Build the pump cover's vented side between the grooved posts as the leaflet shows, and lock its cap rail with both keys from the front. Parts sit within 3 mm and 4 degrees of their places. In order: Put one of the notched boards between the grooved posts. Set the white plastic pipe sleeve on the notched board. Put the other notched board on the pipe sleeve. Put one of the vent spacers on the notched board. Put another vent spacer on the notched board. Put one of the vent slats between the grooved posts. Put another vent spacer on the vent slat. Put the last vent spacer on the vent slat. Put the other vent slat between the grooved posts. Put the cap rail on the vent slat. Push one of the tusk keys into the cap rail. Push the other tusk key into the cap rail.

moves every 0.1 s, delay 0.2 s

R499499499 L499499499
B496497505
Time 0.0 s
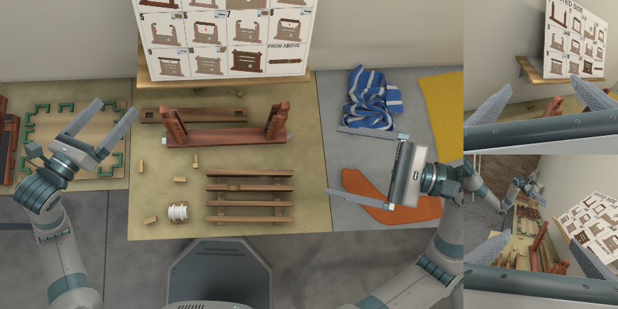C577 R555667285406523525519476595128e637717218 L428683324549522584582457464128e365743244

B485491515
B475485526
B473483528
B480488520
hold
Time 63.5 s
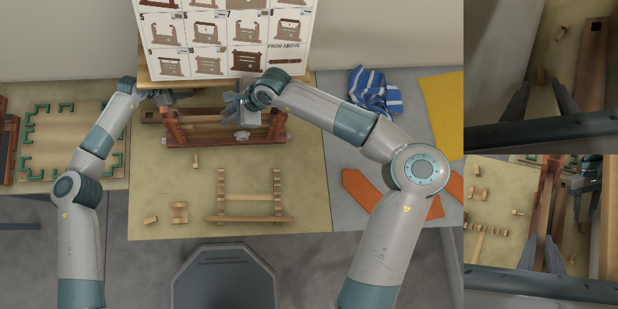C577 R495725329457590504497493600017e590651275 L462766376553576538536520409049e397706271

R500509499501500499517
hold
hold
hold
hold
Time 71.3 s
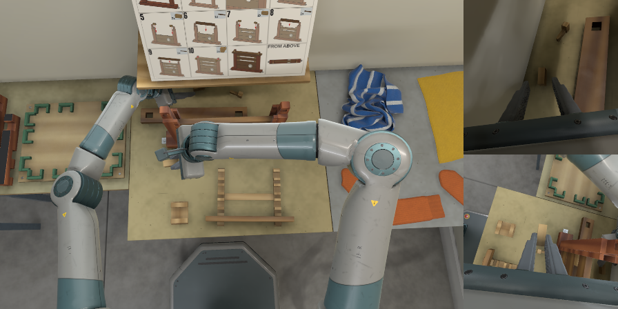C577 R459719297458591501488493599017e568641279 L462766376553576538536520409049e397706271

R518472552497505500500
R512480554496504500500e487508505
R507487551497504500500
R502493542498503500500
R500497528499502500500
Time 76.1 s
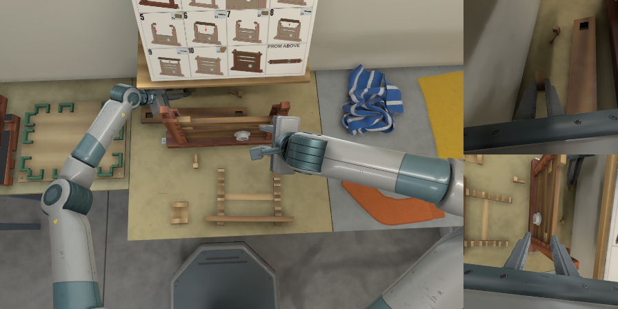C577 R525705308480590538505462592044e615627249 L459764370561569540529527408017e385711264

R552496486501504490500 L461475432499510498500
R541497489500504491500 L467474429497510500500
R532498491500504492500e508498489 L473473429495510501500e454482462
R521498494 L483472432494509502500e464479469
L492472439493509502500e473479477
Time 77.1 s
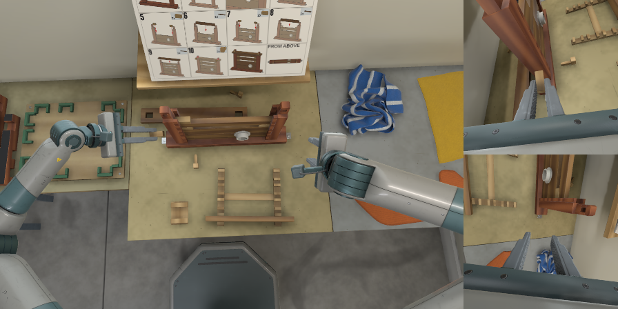C577 R555703300499591541505459591044e630629233 L438744322568570521508521403017e347701236

L544452479492504504500
L554450487492503503500
L561452495493502503500
L565458503494501503500e546476550
L568463508495501502500e550475549
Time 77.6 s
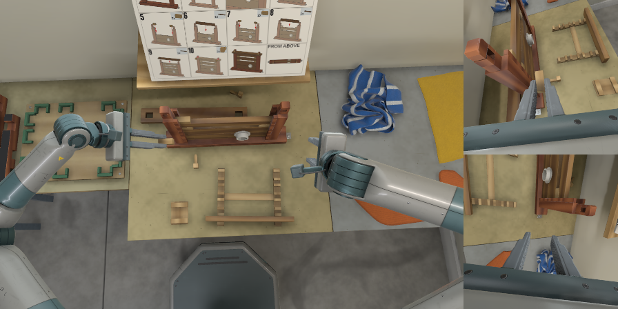C577 R555703300499591541505459591044e630629233 L451727312565575510503511401017e351693244

L570468513496500502500e555477547
L572472516
L573476518498499501500
L573480519498499501500
L574483521
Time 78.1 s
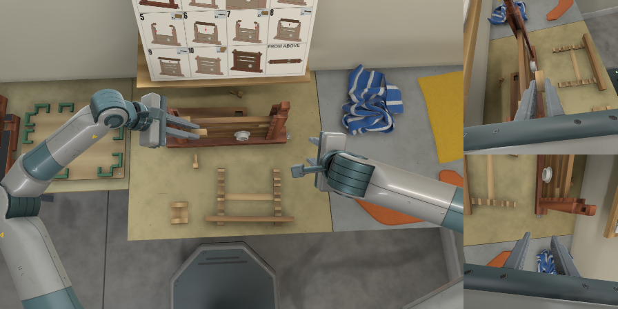C577 R555703300499591541505459591044e630629233 L478713316563578503501503400017e371684263

L573486522499498500500
L570490521
L565492520500498500500
L552494516
L538495512
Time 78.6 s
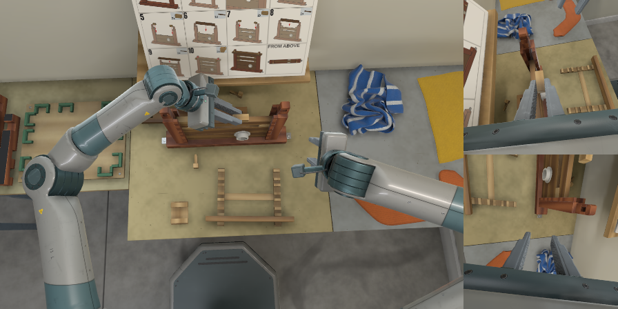C577 R555703300499591541505459591044e630629233 L508706324562579501502500400017e399677276

L521497507
L509498503
hold
L499499500500499500500
L499499499
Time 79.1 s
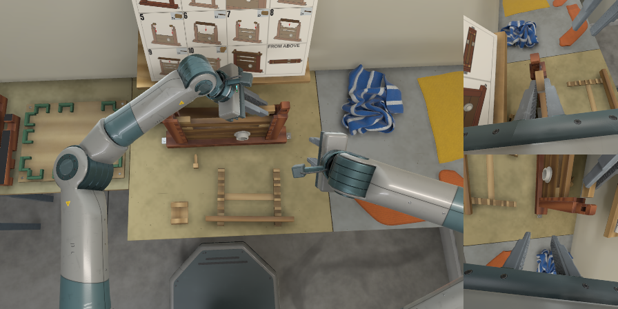C577 R555703300499591541505459591044e630629233 L524705329562579502503500400017e415674280

hold
hold
hold
hold
R497498498 L497499499
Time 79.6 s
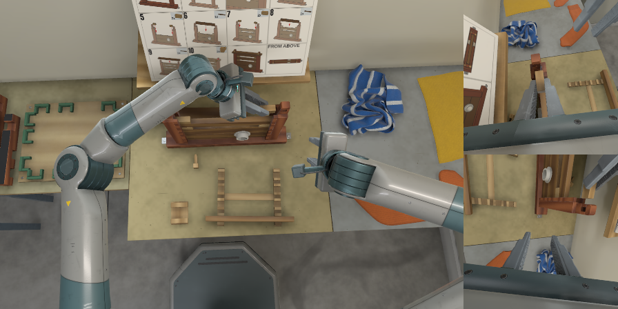C577 R555703300499591541505459591044e630629233 L524705330562579503504500400017e415674280

L496499499
hold
R498499499
hold
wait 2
L503503500
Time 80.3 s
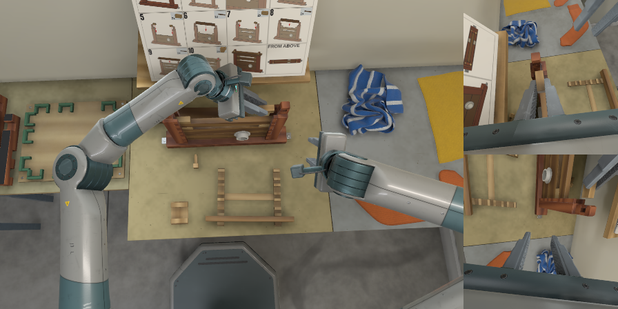C577 R554703300499591541505459591044e629628233 L523705330562579503504500400017e415674280

L506506501501501501500
L507511501502500501500
L505513501
L502516499503499500500
L500519499504499500500
L499524498504499500500
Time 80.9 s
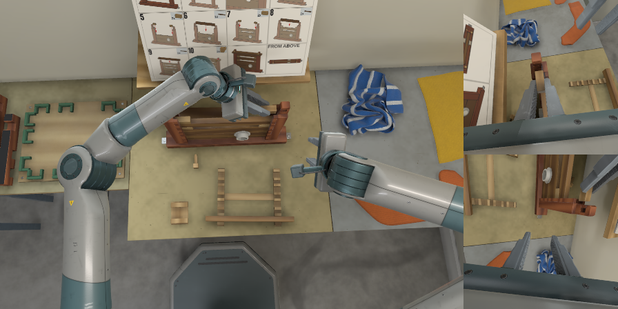C577 R554703300499591541505459591044e629629234 L525708330561579503504501400017e417675280

L499529498504499500500
L499528498
L499524498
L501521499
L503517499
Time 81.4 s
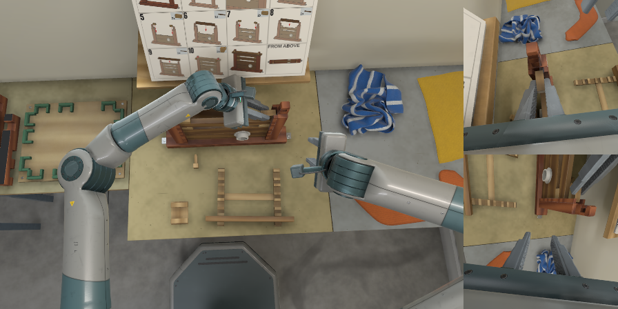C577 R554703300499591541505459591044e629628234 L526717330562578509505507400017e414681280

hold
L502505499500500501517
hold
hold
R498498498500500499500
